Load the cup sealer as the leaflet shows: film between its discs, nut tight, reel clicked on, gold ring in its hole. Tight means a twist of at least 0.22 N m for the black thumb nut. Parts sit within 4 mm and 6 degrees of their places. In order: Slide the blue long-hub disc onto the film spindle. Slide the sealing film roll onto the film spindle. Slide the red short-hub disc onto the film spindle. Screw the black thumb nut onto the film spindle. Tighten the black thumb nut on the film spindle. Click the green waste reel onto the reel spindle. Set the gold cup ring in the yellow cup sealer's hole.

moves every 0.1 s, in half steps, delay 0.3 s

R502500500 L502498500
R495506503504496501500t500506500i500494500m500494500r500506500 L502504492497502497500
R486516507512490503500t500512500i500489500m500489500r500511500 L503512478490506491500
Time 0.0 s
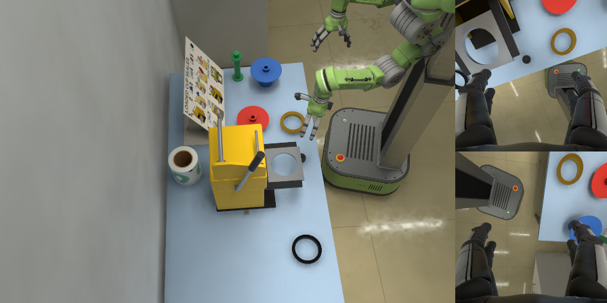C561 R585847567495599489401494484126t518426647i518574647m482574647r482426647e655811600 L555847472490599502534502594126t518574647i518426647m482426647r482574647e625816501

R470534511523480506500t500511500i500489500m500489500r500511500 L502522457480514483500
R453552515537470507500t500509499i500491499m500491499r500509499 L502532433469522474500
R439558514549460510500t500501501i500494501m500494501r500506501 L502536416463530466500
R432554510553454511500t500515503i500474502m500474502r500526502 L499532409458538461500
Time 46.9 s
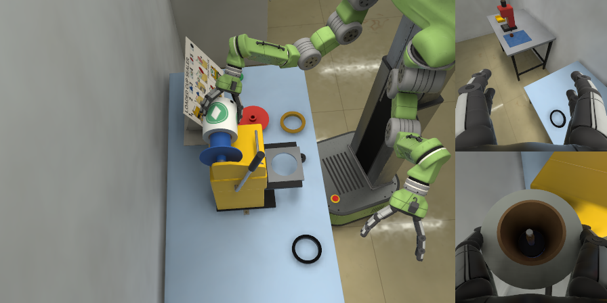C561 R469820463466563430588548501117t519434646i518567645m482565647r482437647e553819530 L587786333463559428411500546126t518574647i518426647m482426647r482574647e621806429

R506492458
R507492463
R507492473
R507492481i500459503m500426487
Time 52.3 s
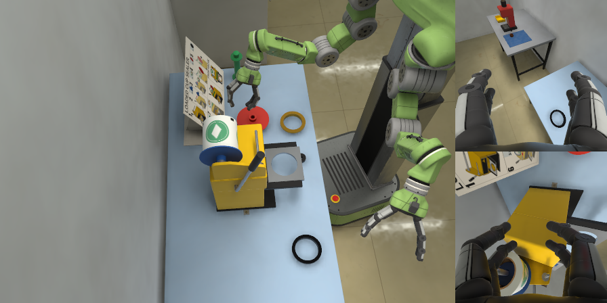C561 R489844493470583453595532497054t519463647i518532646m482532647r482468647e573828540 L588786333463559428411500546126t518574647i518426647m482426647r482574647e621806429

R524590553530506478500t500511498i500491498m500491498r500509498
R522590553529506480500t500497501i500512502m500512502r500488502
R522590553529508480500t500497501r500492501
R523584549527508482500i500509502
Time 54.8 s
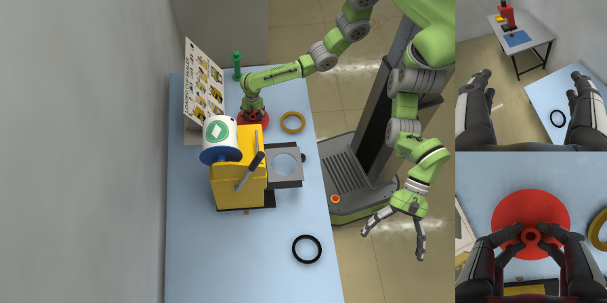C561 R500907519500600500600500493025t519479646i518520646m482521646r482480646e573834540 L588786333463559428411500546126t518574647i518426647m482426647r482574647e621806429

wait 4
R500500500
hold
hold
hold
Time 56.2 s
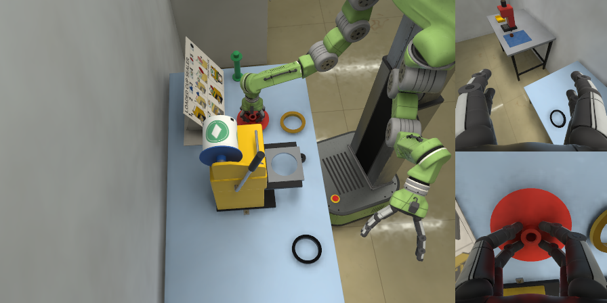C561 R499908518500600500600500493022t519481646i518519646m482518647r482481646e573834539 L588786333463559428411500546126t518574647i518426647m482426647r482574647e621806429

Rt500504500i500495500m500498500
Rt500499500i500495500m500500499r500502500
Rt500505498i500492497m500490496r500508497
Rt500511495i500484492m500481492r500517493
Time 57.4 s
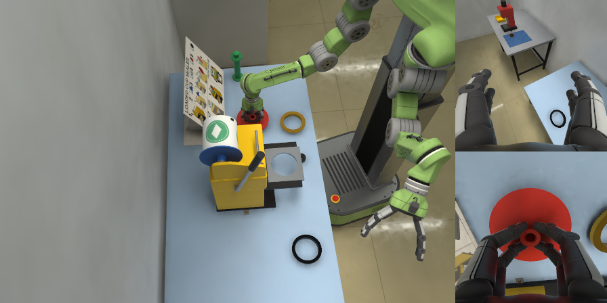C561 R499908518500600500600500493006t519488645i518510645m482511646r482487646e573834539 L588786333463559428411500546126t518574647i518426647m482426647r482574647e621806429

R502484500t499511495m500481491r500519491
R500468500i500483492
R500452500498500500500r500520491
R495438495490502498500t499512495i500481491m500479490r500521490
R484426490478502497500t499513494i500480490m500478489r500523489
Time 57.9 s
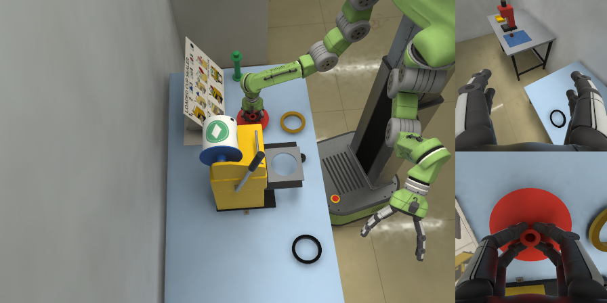C561 R499906518500600500600500493006t519489645i518510645m482511646r482487646e573834540 L588786333463559428411500546126t518574647i518426647m482426647r482574647e621806429

R476418482466504494500
R469414476457506492500
R463414473449506492500
R462412472447506491500e451476517
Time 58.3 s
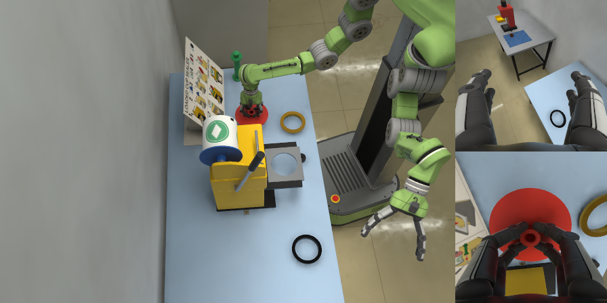C561 R497892516501599489600498492005t520489645i518510645m482511646r482487646e570831541 L588786333463559428411500546126t518574647i518426647m482426647r482574647e621806429

R462412470447506491500e450478519
R462412470447506491500
R462412470447506491500
R462412468447506491500
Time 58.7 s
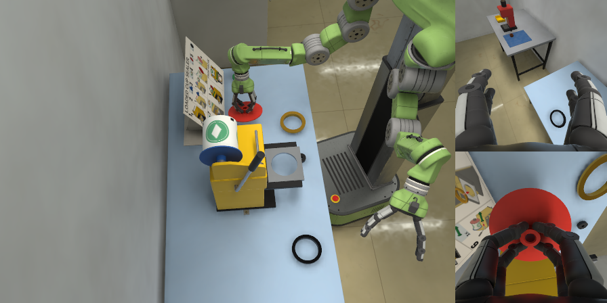C561 R489873508506588454599488490004t520489645i518510645m482510646r482487646e561826544 L588786333463559428411500546126t518574647i518426647m482426647r482574647e621806429

R464414469447506491500
R464416469446508493500
R464416469446508493500
R464414469447506491500
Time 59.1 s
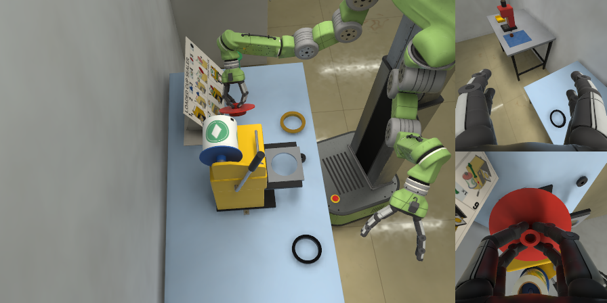C561 R481853500509563423597478493004t520489645i518510645m482510646r482487646e552820547 L588786333463559428411500546126t518574647i518426647m482426647r482574647e621806429

R467418467449506492500
R469424466452508493500
R476438463460506494500
R484456463472504497500
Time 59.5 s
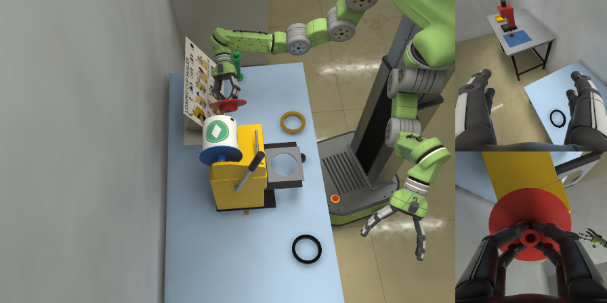C561 R473834492508528404595469499004t520490645i518510645m482510646r482487646e545816549 L588786333463559428411500546126t518574647i518426647m482426647r482574647e621806429

R493474469482502498500
R499488477
R503498488
R503498497
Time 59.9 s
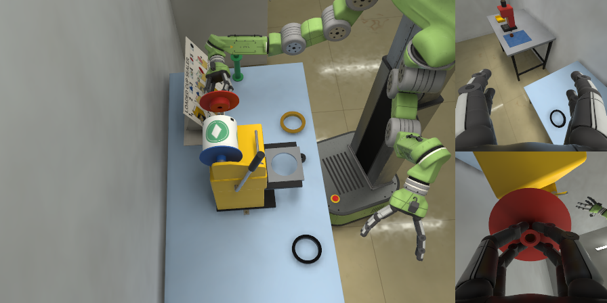C561 R468821483505501400594466504004t520490645i518510645m482510646r482487646e542815546 L588786333463559428411500546126t518574647i518426647m482426647r482574647e621806429

hold
hold
hold
R503500497498502500500
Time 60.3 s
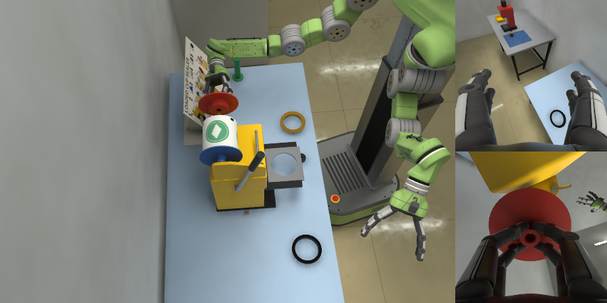C561 R468821482505500400594466504004t520490645i518510645m482510646r482487646e542815545 L588786333463559428411500546126t518574647i518426647m482426647r482574647e621806429

R502500492
R502500490498502501500
R503498488
R505500489498500501500
R502498490
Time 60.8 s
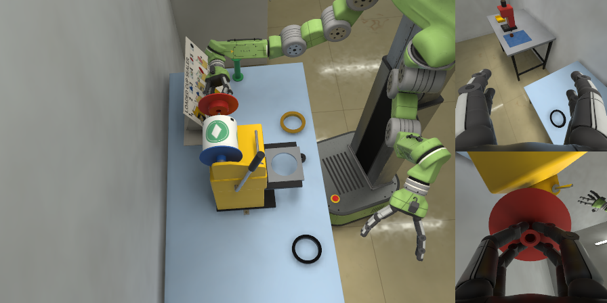C561 R467822480504499400594466504004t520490645i518510645m482510646r482487646e542816545 L588786333463559428411500546126t518574647i518426647m482426647r482574647e621806429

R502498492498500500500
R502496490
R502498490
R502498490
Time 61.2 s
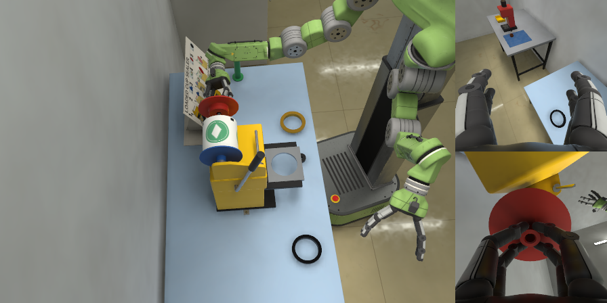C561 R468822477504498400594466504004t520490645i518510645m482510646r482487646e542816544 L588786333463559428411500546126t518574647i518426647m482426647r482574647e621806429

R504498491
R504498491
R502498490
R502498490
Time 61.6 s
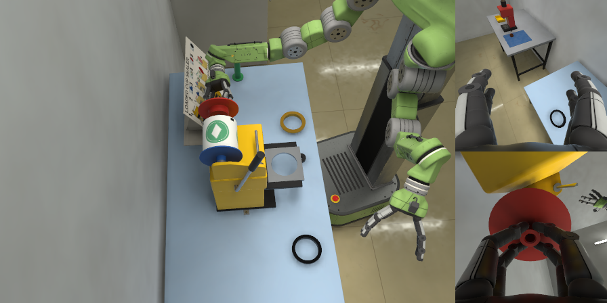C561 R468822475504498400594466504004t520490645i518510645m482510646r482487646e542816543 L588786333463559428411500546126t518574647i518426647m482426647r482574647e621806429

R502498490
R502498490
R502498490
R502498490
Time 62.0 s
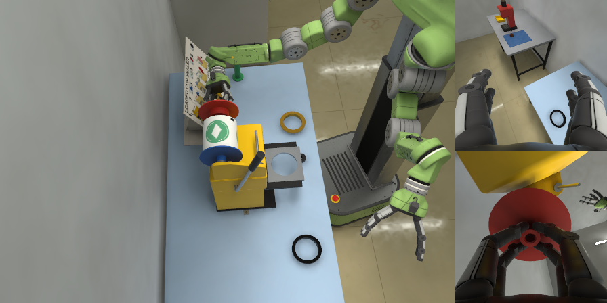C561 R468822472504498400594466504004t520490645i518510645m482510646r482487646e542816542 L588786333463559428411500546126t518574647i518426647m482426647r482574647e621806429

R502498490
R502498490
R502498490
R503498488
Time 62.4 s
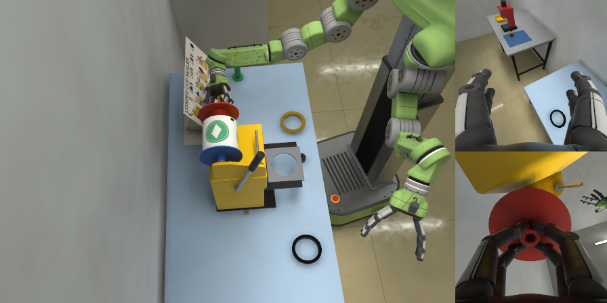C561 R468822470504498400594466504004t520489645i518510645m482510645r482487646e542816541 L588786333463559428411500546126t518574647i518426647m482426647r482574647e621806429

R503500488
R503500488
R502500490
R502500490
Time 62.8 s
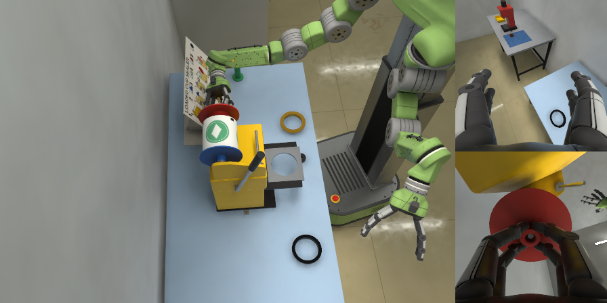C561 R468822468504498400594466504004t520489645i518510645m482510645r482487646e542816540 L588786333463559428411500546126t518574647i518426647m482426647r482574647e621806429

R502500490
R501500488
R501500488
R501500488
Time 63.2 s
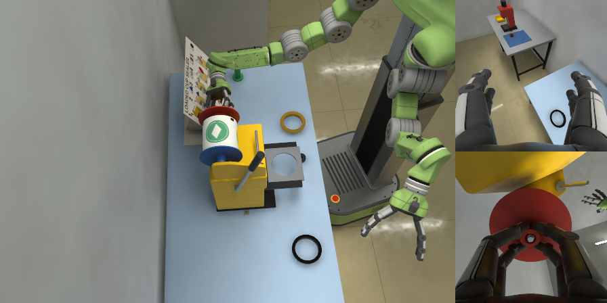C561 R468821465504498400594466504004t520490645i518510645m482510645r482487646e542816539 L588786333463559428411500546126t518574647i518426647m482426647r482574647e621806429

R502500484
R502500482
R501500480
R501500480
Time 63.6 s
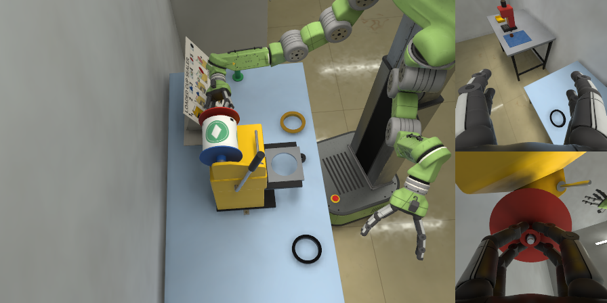C561 R468822464503497400594466504004t520490645i518510645m482510645r482487646e542816538 L588786333463558428411500546126t518574647i518426647m482426647r482574647e621806429

R502500484
R501500488
R501500488
R501500486
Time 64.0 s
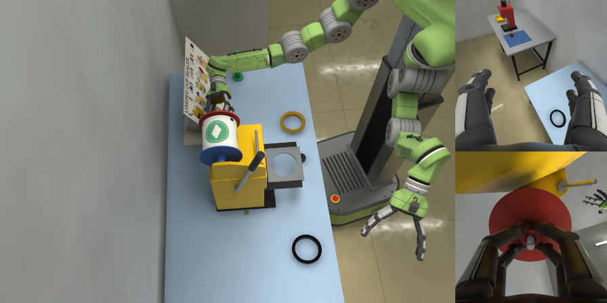C561 R469821460504498400594466504004t520490645i518510645m482510645r482487646e542816536 L588786333463559428411500546126t518574647i518426647m482426647r482574647e621806429

R502500484
R502500484
R501500496
hold
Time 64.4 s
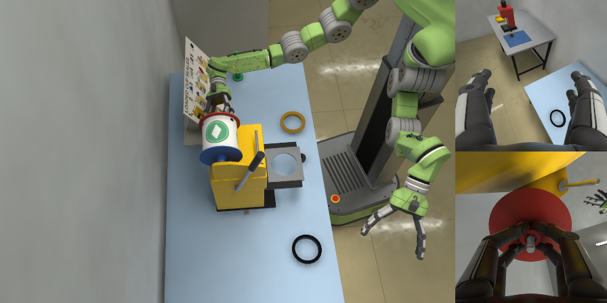C561 R468821459504498400594466504004t520490645i518510645m482510645r482488646e542815536 L588785334463558428411500546126t518574647i518426647m482426647r482574647e621806429

hold
hold
hold
hold
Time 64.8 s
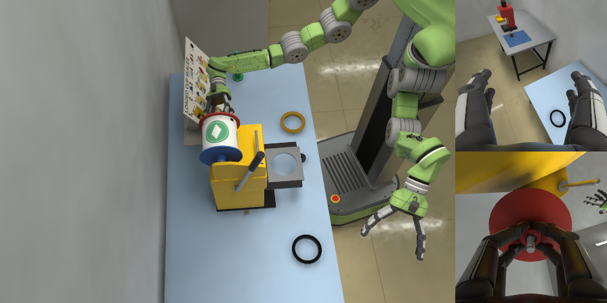C561 R468821459504498400594466504004t520490645i518510645m482510645r482488646e542815536 L588786333463559428411500546126t518574647i518426647m482426647r482574647e621806429

R502498499
hold
hold
hold
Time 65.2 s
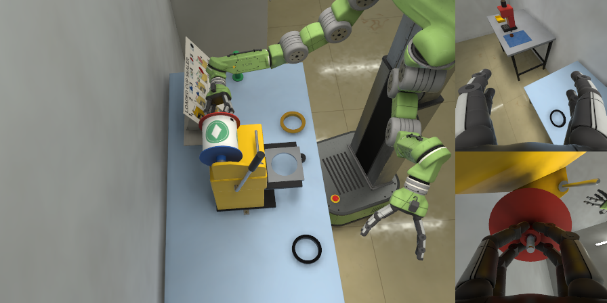C561 R469821460504498400594466504004t520490645i518510645m482510645r482488646e542816536 L588786333463558428411500546126t518574647i518426647m482426647r482574647e621806429

hold
R502498500
hold
hold
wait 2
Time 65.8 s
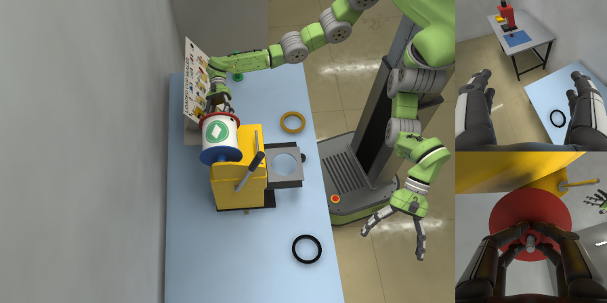C561 R468821460504498400594466504004t520490645i518510645m482510645r482488646e542816536 L588786333463559428411500546126t518574647i518426647m482426647r482574647e621806429

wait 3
Rt499511495r500521490
R500500498t499504497i500489494m500488494r500513494
R501502496t499493501i500505500m500504499r500498499
Rt499486502i500514502m500513501r500488501
Rt499485502i500516502m500514501r500487501
Rt499487502i500515502m500513502r500487502
Rt499491501i500512501m500505500r500495500
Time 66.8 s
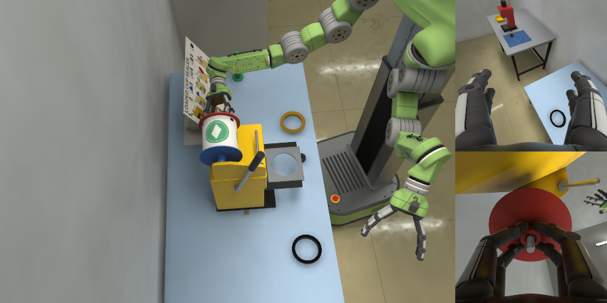C561 R468821459504498400594466504014t519484645i518514645m482515645r482484645e542816536 L588786333463559428411500546126t518574647i518426647m482426647r482574647e621806429

Rt499493501i500509501m500501500r500499500
Rr500501500
Rt500505499i500492499m500492498r500509498
Rt500514497i500481495m500482495r500518495
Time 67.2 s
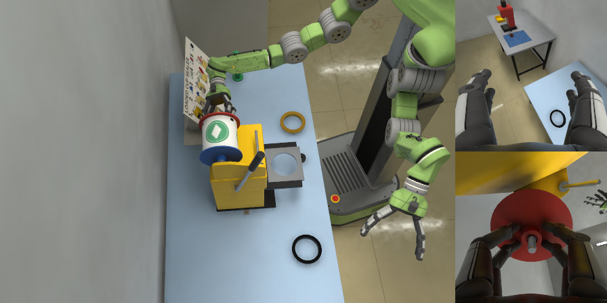C561 R468822460504498400594466504040t518472646i518528646m482526646r482474646e542816536 L588786333463559428411500546126t518574647i518426647m482426647r482574647e621806429

R502498500t501520494i500473491m500476491r500524491
R503498505i500480493m500483494r500517494
Rt500490503i500514504m500512503r500488503
Rt500485505i500518506m500515504r500485504
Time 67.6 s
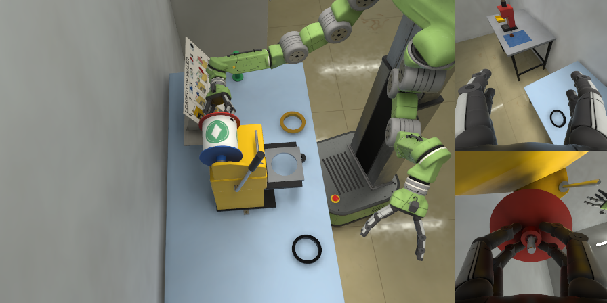C561 R468822459504498400594466504009t519486643i518511642m482513643r482487643e542816536 L588786333463559428411500546126t518574647i518426647m482426647r482574647e621806429

Rt499485505i500520505m500517504r500484504
Rt500494501i500507501m500506501r500494501
R501498502t500501500i500502500m500499500r500501500
R502498509t500503499i500497499
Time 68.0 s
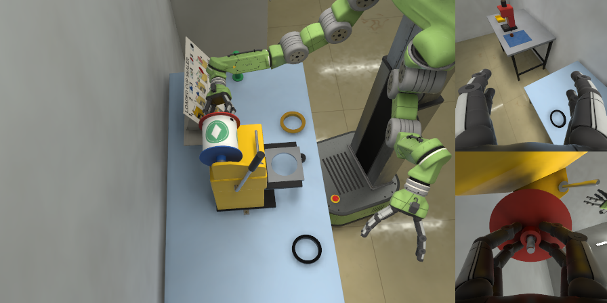C561 R468822460503498400594466504037t519473647i518526647m482526647r482474647e542816536 L588786333463559428411500546126t518574647i518426647m482426647r482574647e621806429

R502498519
R501498537i500497500
R502494552
R505482557503498505500
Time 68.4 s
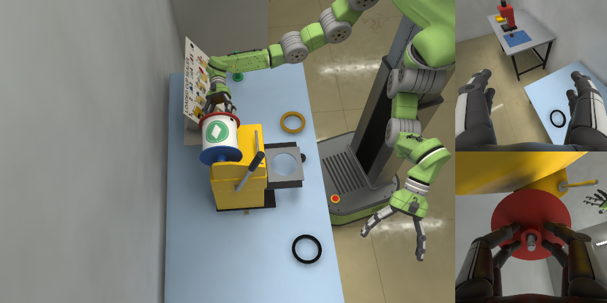C561 R468822463504498400594466504036t518474647i518526646m482526647r482474647e542816537 L588786332463559428411500546126t518574647i518426647m482426647r482574647e621806429

R508466553506496510500
R516442543512492517500
R523418530517488523500
R530404520521486526500
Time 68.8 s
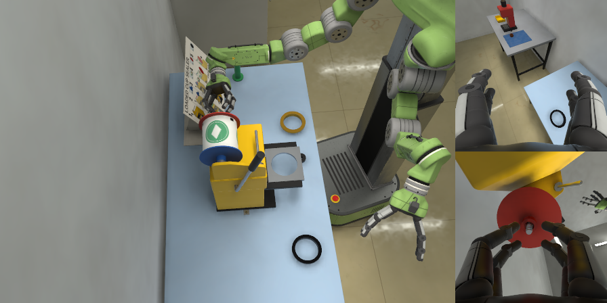C561 R469818473504500400595469504035t518475647i518525647m482525647r482474647e543816542 L588786333463559428411500546126t518574647i518426647m482426647r482574647e621806429

R534400512522484530500
R537418509523484532500
R544446507525482533500
R555488501529482534500
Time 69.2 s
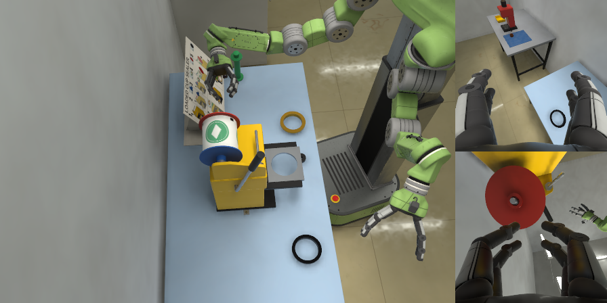C561 R475800478512517402599487509034t518475647i518525647m482525647r482474647e542811543 L588786333463559428411500546126t518574647i518426647m482426647r482574647e621806429

R567528496530480538500
R574556491532480539500
R577570488534480539500
R577576488533480541500
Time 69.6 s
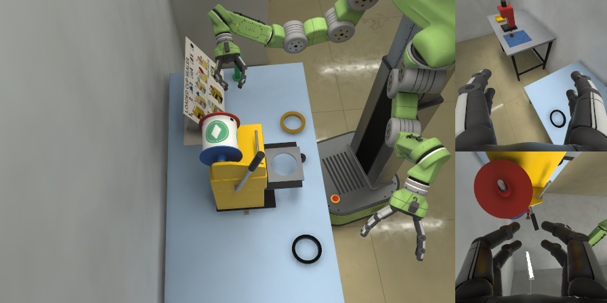C561 R486797479516540410597510521034t518475647i518525647m482525647r482474647e544809542 L588786333463559428411500546126t518574647i518426647m482426647r482574647e621806429

R579576488533478541500
R579576490534478539500
R577578488534480539500
R577578488532480539500
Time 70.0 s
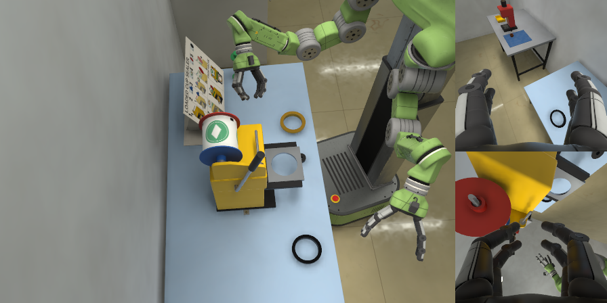C561 R505816477510567427585533542034t518475647i518525647m482525647r482474647e558817538 L588786333463559428411500546126t518574647i518426647m482426647r482574647e621806429

R579576490532480539500
R579576490532480539500
R579576490532482539500
R579578490534482539500
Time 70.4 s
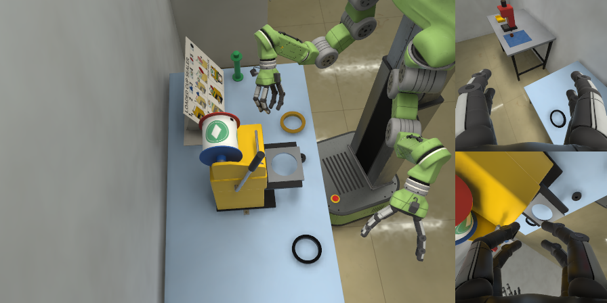C561 R519832475498582443568543560034t518475647i518525647m482525647r482474647e575828536 L588786333463559428411500546126t518574647i518426647m482426647r482574647e621806429

R578578492532482539500
R578578492532482539500
R578578494532482539500
R576578494531482541500
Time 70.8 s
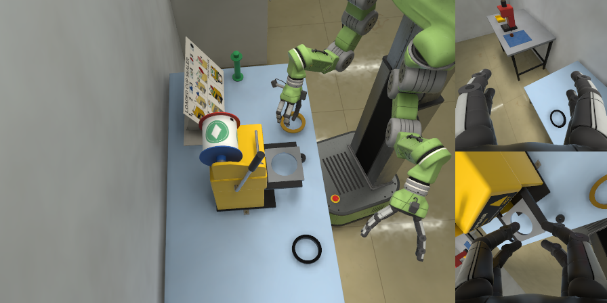C561 R538851473475591466542542580034t518475647i518525647m482525647r482474647e592837542 L588786332463559428411500546126t518574647i518426647m482426647r482574647e621806429

R576580494531482541500
R576580492532480539500
R572580491532480539500
R558584489530482538500
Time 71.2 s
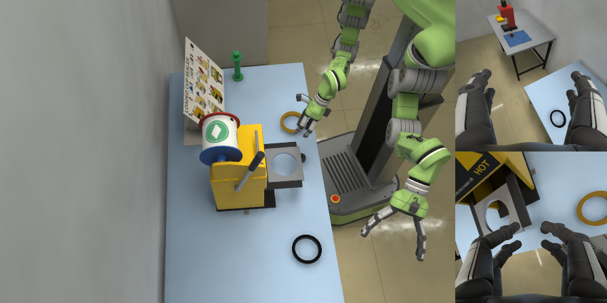C561 R552866471454587481522532592034t518475647i518525647m482525647r482474647e597840553 L588786333463559428411500546126t518574647i518426647m482426647r482574647e621806429

R542590490526486535500
R519592488525488533500
R503584488520490528500
R498560491514494518500
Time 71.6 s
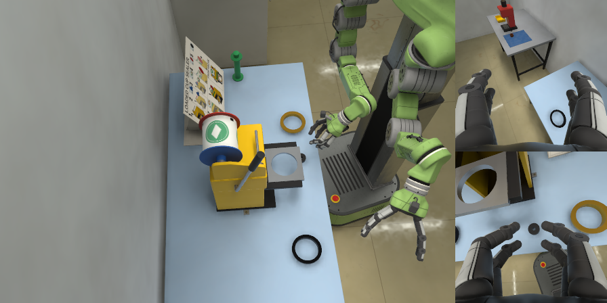C561 R564887469430571493501510599034t518475647i518525647m482525647r482474647e595841550 L588786333463559428411500546126t518574647i518426647m482426647r482574647e621806429

R499536496508496510500
R498518500
hold
hold
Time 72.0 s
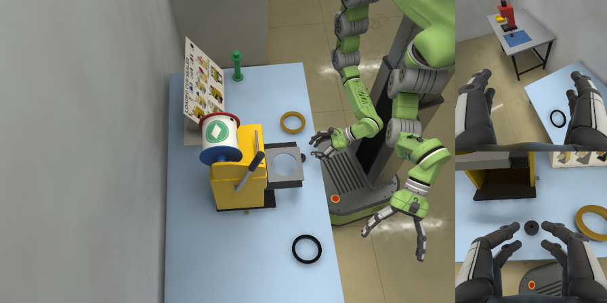C561 R563898467421561497496500600034t518475647i518525647m482525647r482474647e597842542 L588786332463559428411500546126t518574647i518426647m482426647r482574647e621806429

hold
R491506502500500500500t500497500i500504500m500503500r500497500
R481514502t500491500i500509500m500509500r500491500
R469524501t500491500i500510500m500509500
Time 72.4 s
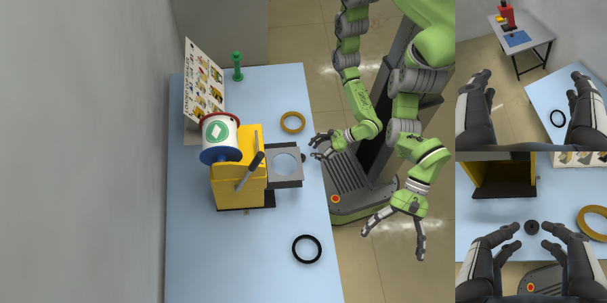C561 R563899467421561497496500600035t518474647i518525647m482525647r482474647e597842542 L588786333463559428411500546126t518574647i518426647m482426647r482574647e621806429

R461532501500500498500
R458534502i500503500
R463528501
R473522500
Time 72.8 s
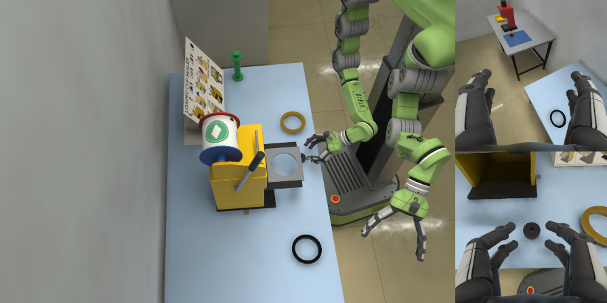C561 R557904467421562497496500600052t518466647i518534647m482534647r482466647e596842541 L588786333463559428411500546126t518574647i518426647m482426647r482574647e621806429

R479516501
R487510501
R494506501
R498502501
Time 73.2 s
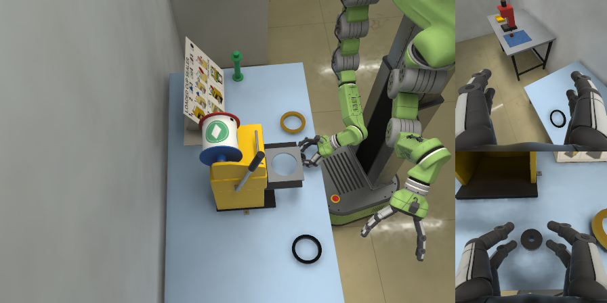C561 R550910466422562497496500600054t518465647i518535647m482535647r482466647e596842539 L588786333463559428411500546126t518574647i518426647m482426647r482574647e621806429

hold
hold
Rt500505500i500494500m500494500r500506500
Rt500511500i500489500m500488500r500512500
Rt500512500i500488500m500487500r500513500
